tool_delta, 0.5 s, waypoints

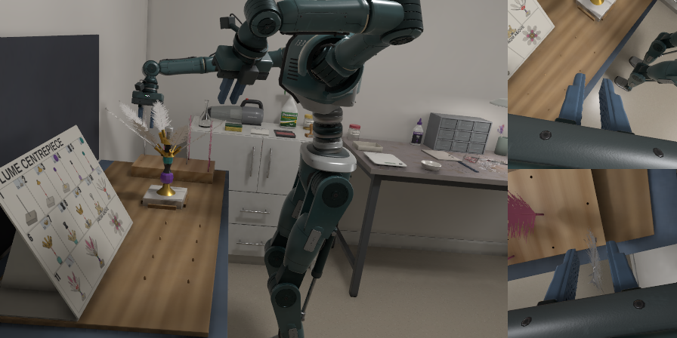R -371 374 1621, 0 97 -24, -100 -1 -3, 32. L -41 140 955, -26 83 50, 88 -1 47, 18. Base. Camera 548, 3 30 95, 99 -11 0

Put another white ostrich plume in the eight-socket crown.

R500500500500500500468 L500500500500501501500 B500500500
